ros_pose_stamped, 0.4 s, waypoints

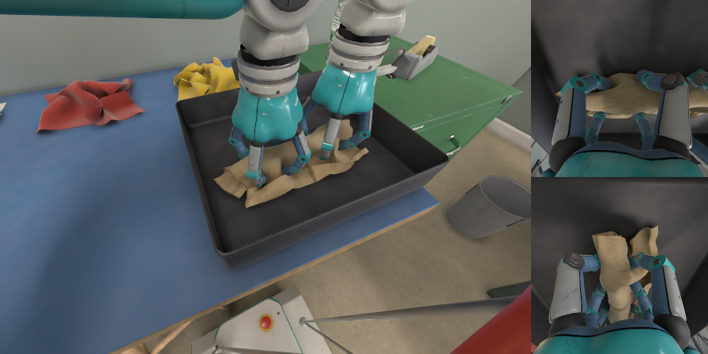R 332 -240 23, 0 1 -100, -69 72 1, 42, tips 0 -26 120, 21 0 120, 0 29 122, -29 0 122. L 331 -126 22, 0 0 -100, 70 -72 0, 53, tips 0 39 122, 25 0 121, 0 -28 122, -31 0 121. Base. Head -26 52. Camera 144 -33 253, 56 -27 -78, -44 -90 0
right_pose: {position: {x: 0.3315, y: -0.2398, z: 0.0227}, orientation: {x: -0.373, y: 0.928, z: 0.005, w: 0.000}}
right_gripper: {position: 0.0423}
right_thumb: {thumb_x: 0.0000, thumb_y: -0.0264, thumb_z: 0.1204}
right_index: {index_x: 0.0210, index_y: 0.0000, index_z: 0.1199}
right_middle: {middle_x: 0.0000, middle_y: 0.0292, middle_z: 0.1219}
right_ring: {ring_x: -0.0293, ring_y: 0.0000, ring_z: 0.1217}
left_pose: {position: {x: 0.3313, y: -0.1265, z: 0.0220}, orientation: {x: 0.927, y: 0.375, z: 0.000, w: 0.001}}
left_gripper: {position: 0.0534}
left_thumb: {thumb_x: 0.0000, thumb_y: 0.0387, thumb_z: 0.1225}
left_index: {index_x: 0.0250, index_y: 0.0000, index_z: 0.1205}
left_middle: {middle_x: 0.0000, middle_y: -0.0282, middle_z: 0.1215}
left_ring: {ring_x: -0.0313, ring_y: 0.0000, ring_z: 0.1215}
base: {forward: 0.0000, left: 0.0000, turn_left: 0.000}
head: {pan: -0.450, tilt: 0.901}

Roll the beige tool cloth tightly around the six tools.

right_pose: {position: {x: 0.3313, y: -0.2412, z: 0.0212}, orientation: {x: -0.373, y: 0.928, z: 0.003, w: -0.001}}
right_gripper: {position: 0.0274}
right_thumb: {thumb_x: 0.0000, thumb_y: -0.0262, thumb_z: 0.1218}
right_index: {index_x: 0.0187, index_y: 0.0000, index_z: 0.1206}
right_middle: {middle_x: 0.0000, middle_y: 0.0210, middle_z: 0.1206}
right_ring: {ring_x: -0.0203, ring_y: 0.0000, ring_z: 0.1204}
left_pose: {position: {x: 0.3317, y: -0.1261, z: 0.0200}, orientation: {x: 0.927, y: 0.374, z: 0.000, w: -0.001}}
left_gripper: {position: 0.0353}
left_thumb: {thumb_x: 0.0000, thumb_y: 0.0230, thumb_z: 0.1195}
left_index: {index_x: 0.0094, index_y: 0.0000, index_z: 0.1156}
left_middle: {middle_x: 0.0000, middle_y: -0.0104, middle_z: 0.1159}
left_ring: {ring_x: -0.0133, ring_y: 0.0000, ring_z: 0.1165}
base: {forward: 0.0000, left: 0.0000, turn_left: 0.001}
